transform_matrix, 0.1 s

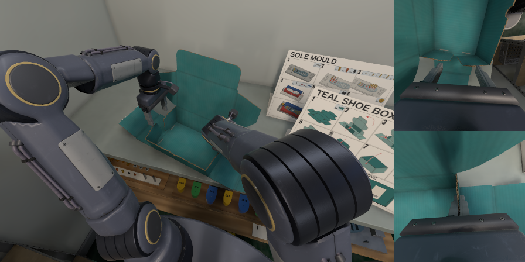R 459 88 58, 48 -5 -87, -11 -99 0, 3. L 430 357 143, 0 0 -100, -100 8 0, 80. Base. Head 23 50. Camera 42 32 630, 59 24 -77, 39 -92 0
right matrix: 0.867 -0.115 0.485 0.459 -0.101 -0.993 -0.054 0.088 0.488 -0.002 -0.873 0.058; gripper: 0.003
left matrix: -0.082 -0.997 0.004 0.430 -0.997 0.082 -0.002 0.357 0.002 -0.004 -1.000 0.143; gripper: 0.080
base: 0.000 0.000 0.000
head: 0.397 0.881

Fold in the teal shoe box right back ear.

right matrix: 0.865 -0.114 0.488 0.460 -0.099 -0.993 -0.057 0.088 0.491 0.001 -0.871 0.057; gripper: 0.000
left matrix: -0.108 -0.994 0.001 0.429 -0.994 0.108 -0.004 0.357 0.004 -0.001 -1.000 0.134
head: 0.396 0.879
